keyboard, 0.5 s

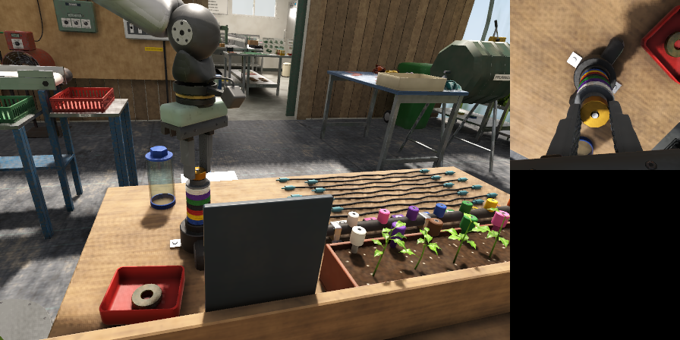R -91 230 489, 0 100 0, -59 0 -81, 28. Camera 397, 2 42 91, 100 -6 0

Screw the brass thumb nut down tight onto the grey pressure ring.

> e60 l1 x28
